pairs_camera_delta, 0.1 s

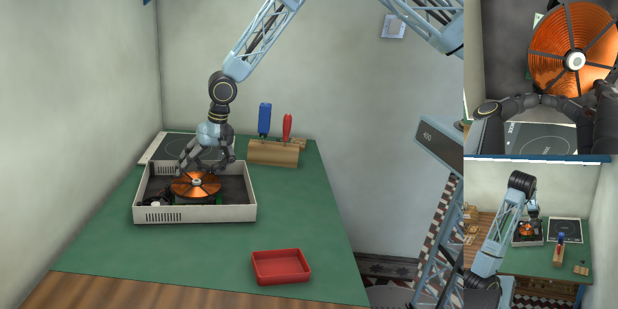R -72 50 1049, -16 87 46, -96 -3 -27, 1, tips 0 -14 158, 30 105 172, 0 10 160, -30 98 175. Base. Camera 557, 4 -90 -43

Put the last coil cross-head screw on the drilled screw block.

position x=+0 y=-3 z=-2 rotation rx=+0.1 ry=+0.1 rz=-0.2 grip=-1 thumb thumb_x=+0 thumb_y=+7 thumb_z=-3 index index_x=+0 index_y=-6 index_z=+3 middle middle_x=+0 middle_y=-9 middle_z=-5 ring ring_x=+0 ring_y=-2 ring_z=+1 | base forward=+0 left=+0 turn_left=+0.0
